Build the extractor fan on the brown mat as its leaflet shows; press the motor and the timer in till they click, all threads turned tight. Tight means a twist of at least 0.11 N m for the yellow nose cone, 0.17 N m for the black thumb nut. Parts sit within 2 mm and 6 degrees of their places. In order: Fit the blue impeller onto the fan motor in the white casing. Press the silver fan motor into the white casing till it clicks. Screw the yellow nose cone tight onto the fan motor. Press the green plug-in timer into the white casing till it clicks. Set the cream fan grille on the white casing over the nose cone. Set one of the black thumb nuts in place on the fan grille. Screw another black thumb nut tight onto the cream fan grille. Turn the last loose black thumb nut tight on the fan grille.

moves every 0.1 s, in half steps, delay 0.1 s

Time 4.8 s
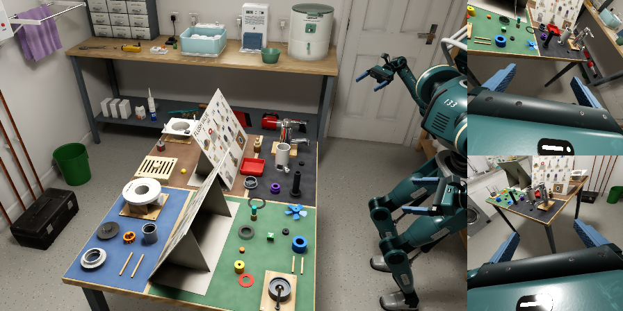C535 R667678648417534457453498588110e760713647 L638681447433546558554477581110e727707431

hold
L495504503
L487508508498500499492
L469516517495498496500
L449526528491498495486
L429538538487498494500
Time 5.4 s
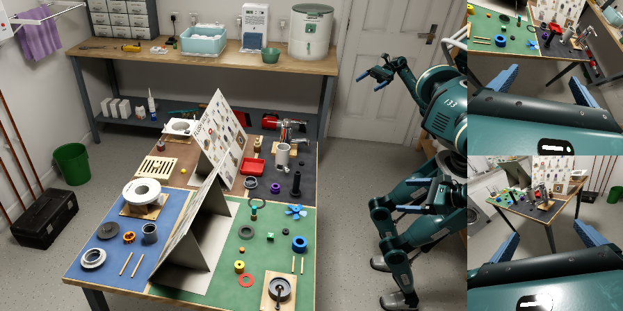C535 R667678648417534457453498588110e760713647 L631685451434550555553479582093e724705429

L416546545486498491490
L408550551487496489500
L406552552486496491490
L413548548485496493500e427438473
L425542539487496494500e428444483
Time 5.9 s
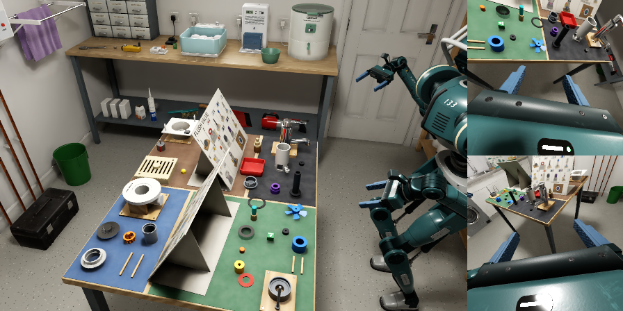C535 R667678648417534457453498588110e760713647 L606699464438563546550486586074e708690420

L433536531490496493491e430464497
L435538527490496493500e423514526
L429538532487496494500e415546549
L423540538487496494491e410544559
L415544544488496492500e404534570
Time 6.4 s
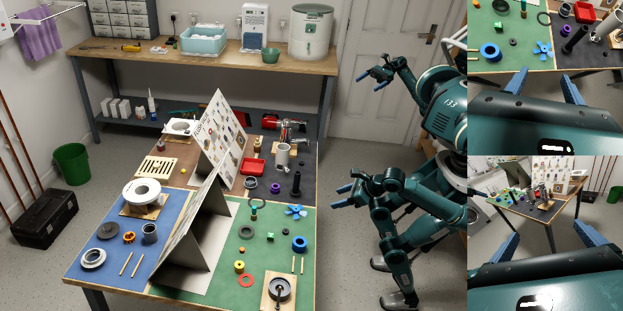C535 R667678648417534457453498588110e760713647 L587710474442573537547493588057e685693427

L409550549486496491493e403526580
L414552546486498491500
L428550540487498494500
L447544529490498497500
L464536520494498498500
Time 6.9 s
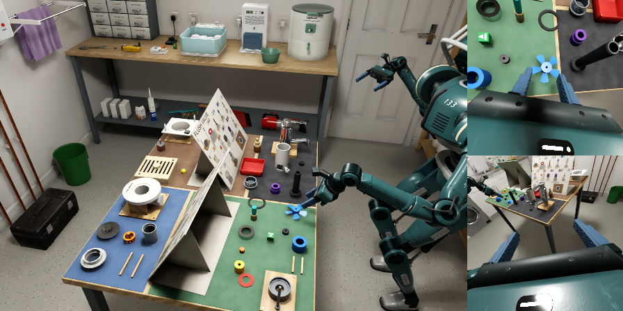C535 R667678648417534457453498588110e760713647 L566723485447580527545500589050e664697446

L480526510
L490518505500500500497
L497508501500500500497
hold
hold
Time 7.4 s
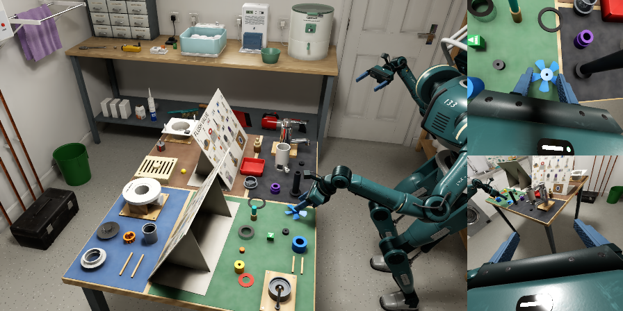C535 R667678648417534457453498588110e760713647 L563727487448581526545500589047e662697449

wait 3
L499508504
L495518509
L491530514502500501500
L489536515
L493532510
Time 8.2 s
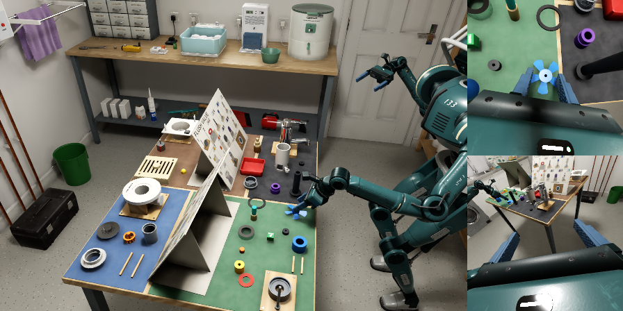C535 R667678648417534457453498588110e760713647 L562732489447581527545500589047e662699452

L494520505500500500500
L497510501
L498502499
hold
L500500500500500500460
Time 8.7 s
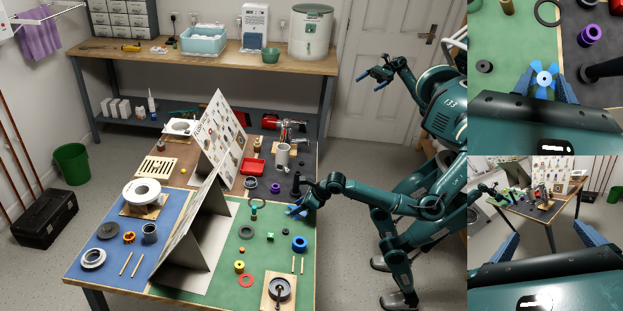C535 R667678648417534457453498588110e760713647 L561736490447581527545500589047e662700453

L500500500500500500460
L500500500500500500460
L500500500500500500467
hold
hold
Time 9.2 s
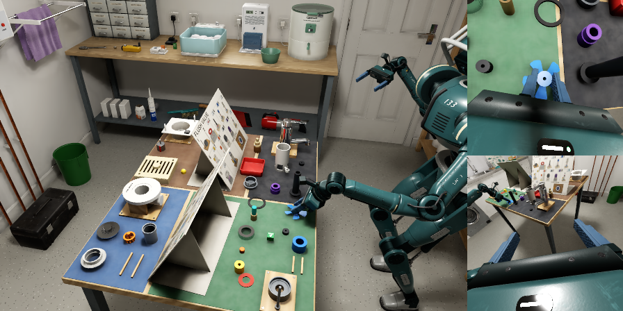C535 R667678648417534457453498588110e760713647 L561736490447581527545500589027e662700453

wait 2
R492504493 L500492500
R481510481501502498500 L500482500
R465518466500504494500 L504466499497498501500
R450526453501504492500 L510452501495496503500
R435534441501506492500 L520434504492494506500
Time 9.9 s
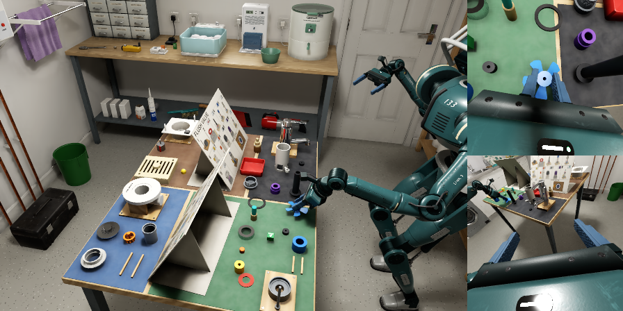C535 R659682641417538459455499589110e759712649 L562729490446581524544502590027e661698451

R423538431501506492500 L532420506487490508500
R421540426501506492500 L542408505484486510500e506488481
R420538428501508490500e435484546 L550402508484484512500
R418526434502510488500e406480552 L556400509489484509500
R418510442502510488500 L555402511494486506500
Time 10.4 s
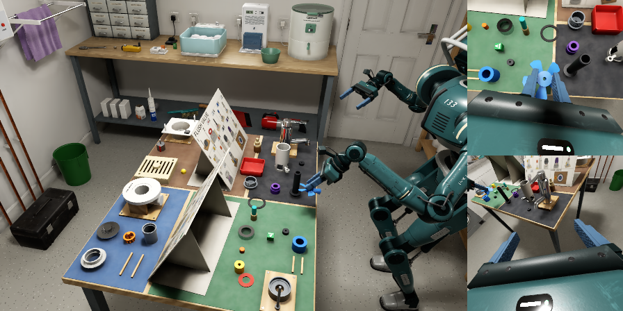C535 R637692621419546465461502592110e742708660 L574703492436577507531517594027e662694446

R429490460502512486500e380460548 L551412512497490501500
R442472477503514484500e384448541 L545422510503492499500
R451458491503516484500e386452522 L543426511507494498500e483460493
R460440500504518482500 L544426512509496499500e485438481
R469428505504518480500 L546424513509496497500e490430472
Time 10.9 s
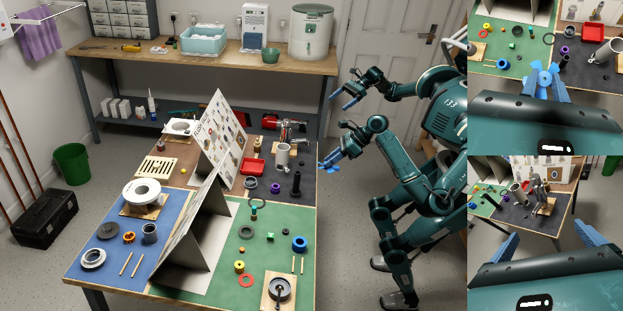C535 R622683615422559477475505597110e710696668 L587681495435576504523515596027e658683444

R479416508504522480500 L548420513511496497500e491418474
R488406511507526479500 L550416514513496498500e498416472
R494404513506526481500e400412479 L550416514515496499500e501420477
R496412511507524483500e430402488 L544424512515498499500e501430484
R496430511506518487500e461408498 L534440511511498499500e504444487
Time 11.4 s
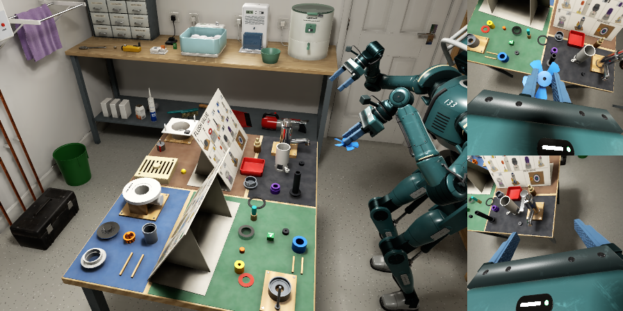C535 R618659618432573498498502600110e682675662 L600658499436576510520503598027e658662437

R498452508504512493500e484432503 L523460507506498500500e506458489
R499474504501508496500e493460502 L513478506504500499500e505472491
R499490502
hold
hold
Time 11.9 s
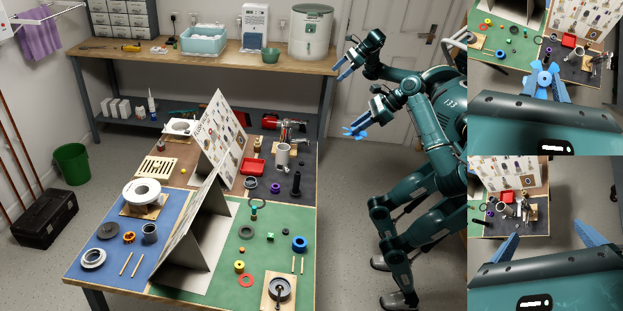C535 R618652619435576503505500600110e679665663 L603652500436576513519500598027e659656436

hold
B501499500
B506495499
B512489497
R497502503 B518483495
B523477494
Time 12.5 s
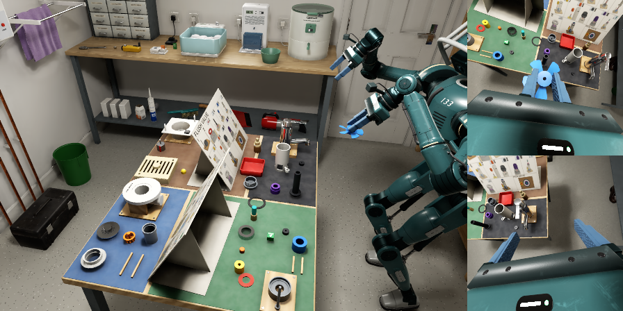C535 R614652624434575504506500600110e676665668 L599652506436576513520500598027e654656441

B527473493
B530470493
B534467492
B536466491
B536465491
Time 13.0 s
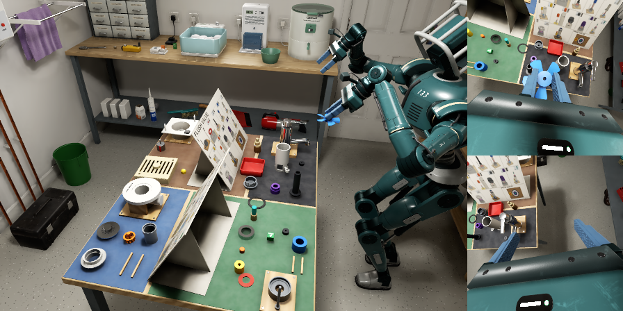C535 R602652647435575506509500600110e665665689 L582652529436576515523500597027e636656463

B535465491
B534467491
B531470492
B528473493
B524476494
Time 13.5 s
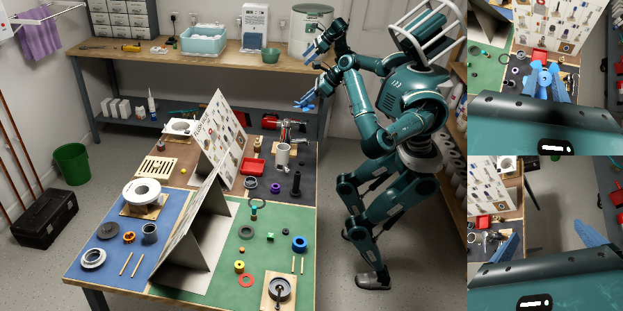C535 R589652671435576508512500599110e653665711 L566652554437576517526500597027e617656486

B519481495
B513487497
B508493498
hold
B500498503
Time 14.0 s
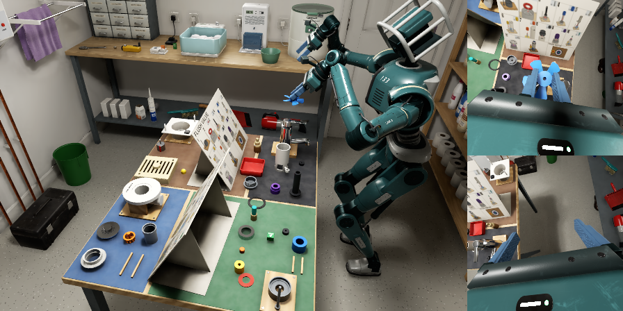C535 R585652680435576508513500599110e650665719 L560652563437576518527500596027e611656494

B499496507
B500493512
B501490516
L500500500 B501488519
B500486523
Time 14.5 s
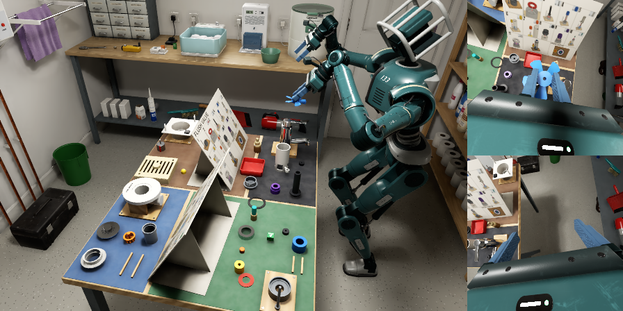C535 R582652679435576505508500600110e644665721 L563652561436576515522500597027e617656494

B500483527
B501481531
B501479534
B501477538
B501475541
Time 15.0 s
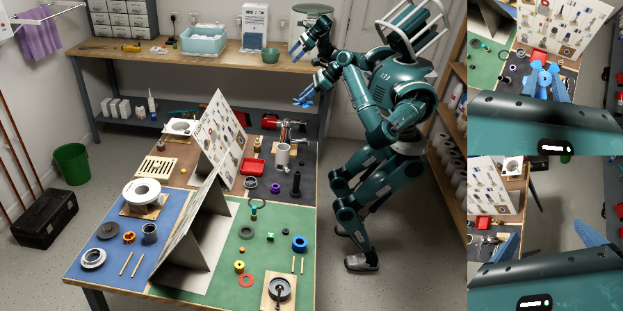C535 R574652675435576497496500600110e631665724 L570652555435576507510500599027e632656496

B501473544
B501471547
B501469550
B501468552
B502467554
